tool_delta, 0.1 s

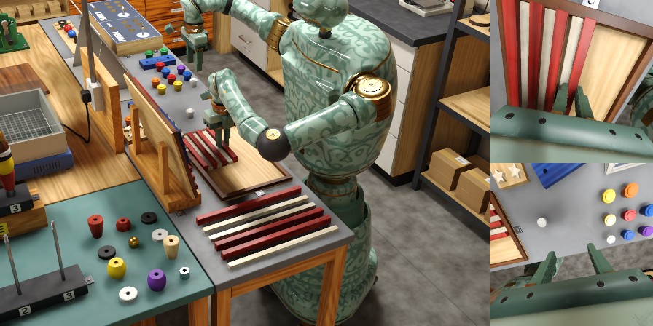R -143 941 1937, 0 100 0, -47 0 88, 60. L -36 1069 1641, 1 100 0, 88 -1 48, 15. Base. Camera 1101, 2 57 82, 100 -3 0

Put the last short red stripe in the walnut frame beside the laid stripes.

R500500500 L502495500500500500486 B500500500
